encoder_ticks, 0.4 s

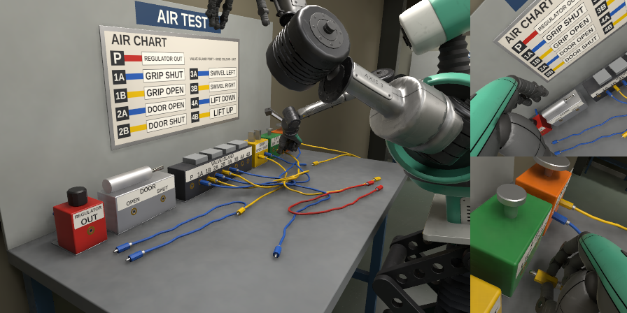R joints 113 42 -123 82 -119 79 -38, 650 -349 32, 35 0 -94, 4 -100 1, 1, tips 18 35 106, 19 57 108, 7 45 62, -10 43 56, -22 42 51. L joints 133 46 -61 85 84 -115 37, 469 239 487, 0 0 -100, -100 0 0, 96, tips 15 12 123, 21 -106 124, 4 -106 125, -13 -107 122, -28 -104 102. Torso joints 196. Base. Camera 35 911 404, 54 -80 -27, -83 -56 0
3334,2521,654,2976,693,2944,1617,1,18,35,106,19,57,108,7,45,62,-10,43,56,-22,42,51,3559,2566,1353,3016,3005,738,2473,96,15,12,123,21,-106,124,4,-106,125,-13,-107,122,-28,-104,102,196,0,0,2048

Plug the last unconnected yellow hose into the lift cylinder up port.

3322,2501,659,2935,700,2933,1600,0,19,57,91,23,35,90,7,44,63,-10,43,56,-21,42,50,3559,2566,1353,3015,3004,738,2473,96,15,12,123,21,-106,124,4,-106,125,-13,-107,122,-28,-104,102,196,0,0,2048
